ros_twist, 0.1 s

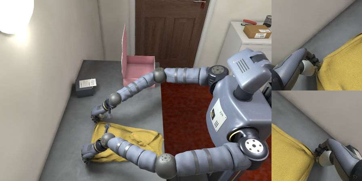R 746 -164 819, 6 -1 -100, 100 -5 6, 0, tips 15 45 122, 21 57 125, 4 54 123, -12 52 122, -27 54 109. L 757 74 820, 4 0 -100, -100 5 -4, 0, tips 15 -42 123, 20 -56 126, 4 -53 124, -13 -49 121, -28 -51 109. Base. Camera 523 635 1879, -1 -71 -70, -100 0 1

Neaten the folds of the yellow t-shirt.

right_twist: {linear: {x: 0.001, y: 0.003, z: -0.005}, angular: {x: 0.00, y: 0.00, z: 0.00}}
right_gripper: {position: 0.000}
right_thumb: {thumb_x: 0.000, thumb_y: 0.000, thumb_z: 0.000}
right_index: {index_x: 0.000, index_y: 0.000, index_z: 0.000}
right_middle: {middle_x: 0.000, middle_y: 0.000, middle_z: 0.000}
right_ring: {ring_x: 0.000, ring_y: 0.000, ring_z: 0.000}
right_little: {little_x: 0.000, little_y: 0.000, little_z: 0.000}
left_twist: {linear: {x: 0.001, y: -0.011, z: -0.008}, angular: {x: 0.00, y: 0.00, z: 0.00}}
left_gripper: {position: 0.000}
left_thumb: {thumb_x: -0.003, thumb_y: 0.027, thumb_z: 0.016}
left_index: {index_x: -0.001, index_y: -0.013, index_z: 0.007}
left_middle: {middle_x: -0.002, middle_y: -0.012, middle_z: 0.004}
left_ring: {ring_x: 0.000, ring_y: -0.015, ring_z: 0.000}
left_little: {little_x: 0.000, little_y: -0.015, little_z: 0.000}
cmd_vel: {linear: {x: 0.000, y: 0.000}, angular: {z: 0.00}}
